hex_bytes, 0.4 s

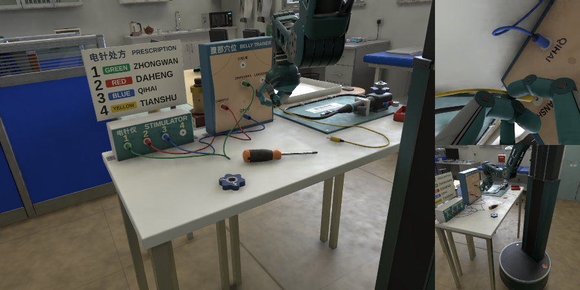R 150 274 931, -23 87 45, -40 -50 77, 16, tips 0 30 106, 8 5 137, -8 5 137. Base. Camera 348, -3 39 92, 100 7 0

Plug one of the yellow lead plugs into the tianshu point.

8018507C8800800800FE0800800800800800800800800800800800800
